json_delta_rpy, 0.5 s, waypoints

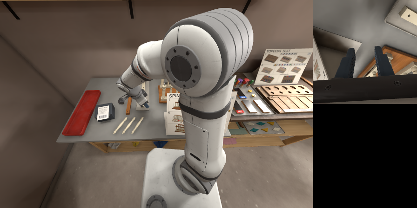R 398 256 189, 21 -27 -94, 79 61 0, 32. Base. Camera -1 156 706, 62 5 -79, 8 -100 0

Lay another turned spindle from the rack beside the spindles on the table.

{"arm": {"position": {"x": 89.5, "y": -84.9, "z": 53.9}, "rotation": {"roll": 22.1, "pitch": 16.0, "yaw": -20.5}}}
